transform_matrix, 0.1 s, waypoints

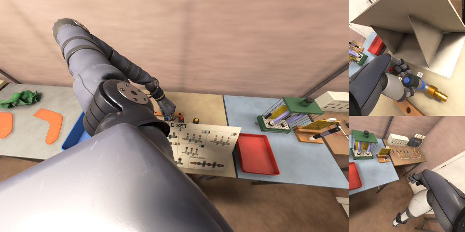R 476 -354 537, 0 0 -100, 100 0 0, 96, tips 15 -12 123, 21 106 124, 4 106 125, -13 107 122, -28 104 102. L 253 387 125, 1 0 -100, -26 97 0, 29, tips 15 -22 124, 24 -67 125, 6 -66 125, -10 -43 56, -22 -42 51. Base. Head 57 58. Camera 88 58 734, 29 44 -85, 83 -55 0
right matrix: -0.001 1.000 -0.001 0.476 1.000 0.001 0.000 -0.354 0.000 -0.001 -1.000 0.537; gripper: 0.096; thumb: 0.015 -0.012 0.123; index: 0.021 0.106 0.124; middle: 0.004 0.106 0.125; ring: -0.013 0.107 0.122; little: -0.028 0.104 0.102
left matrix: -0.965 -0.261 0.006 0.253 -0.261 0.965 0.000 0.387 -0.006 -0.001 -1.000 0.125; gripper: 0.029; thumb: 0.015 -0.022 0.124; index: 0.024 -0.067 0.125; middle: 0.006 -0.066 0.125; ring: -0.010 -0.043 0.056; little: -0.022 -0.042 0.051
base: 0.000 0.000 0.000
head: 0.987 1.013

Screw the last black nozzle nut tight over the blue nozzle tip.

left matrix: -0.969 -0.247 0.006 0.254 -0.247 0.969 0.003 0.387 -0.007 0.002 -1.000 0.123; gripper: 0.015; thumb: 0.016 -0.039 0.120; index: 0.023 -0.057 0.123; middle: 0.007 -0.061 0.123; ring: -0.010 -0.044 0.056; little: -0.021 -0.041 0.052
head: 0.979 1.012
